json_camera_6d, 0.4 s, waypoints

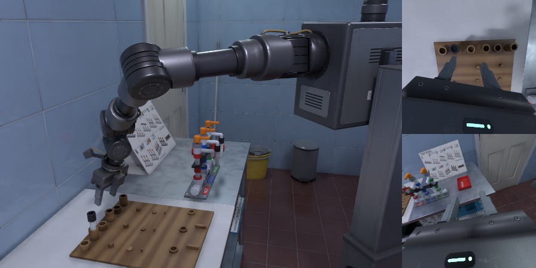R 474 -140 1574, -86 21 46, 39 -31 87, 48. L -309 203 1030, -30 83 47, 48 -30 83, 56. Camera 682, -1 -94 -33
{"right": {"position": [0.474, -0.140, 1.574], "rotation": [-0.326, -0.927, -0.184, 0.390, -0.309, 0.867], "gripper": 0.048}, "left": {"position": [-0.309, 0.203, 1.030], "rotation": [-0.824, -0.474, 0.310, 0.481, -0.296, 0.825], "gripper": 0.056}}

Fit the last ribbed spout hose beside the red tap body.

{"right": {"position": [0.474, -0.141, 1.574], "rotation": [-0.326, -0.927, -0.183, 0.390, -0.309, 0.868], "gripper": 0.048}, "left": {"position": [-0.350, 0.230, 1.014], "rotation": [-0.823, -0.477, 0.310, 0.482, -0.294, 0.826], "gripper": 0.056}}
